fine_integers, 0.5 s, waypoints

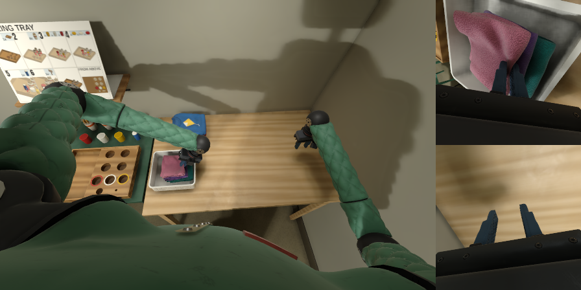R 716 -307 914, 2 -7 -100, -34 94 -7, 39. L 494 298 852, -18 51 -84, 28 -79 -54, 8. Base. Camera 132 17 1678, 53 13 -84, 23 -97 0
71597,-30749,91405,-5410,30799,-1151,3942,49381,29789,85215,-25385,-4419,1327,776,0,0,0

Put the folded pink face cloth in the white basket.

71609,-30743,91396,-5410,30799,-1163,3942,49389,29727,85393,-25423,-4455,1234,2576,3,-3,-2
